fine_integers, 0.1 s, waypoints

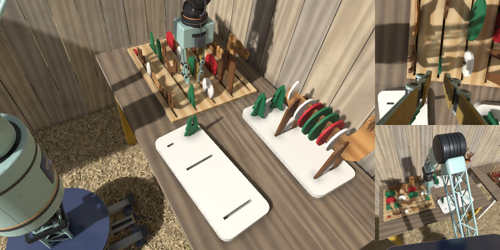R 754 46 175, -1 0 -100, 100 -5 -1, 30. Base. Camera 336 -698 875, 31 57 -76, 89 -46 1
75373,4566,17532,-22732,-21653,111,3036,0,0,0

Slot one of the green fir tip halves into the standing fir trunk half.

75913,5665,15953,-22471,-22019,-66,3034,-29,0,1
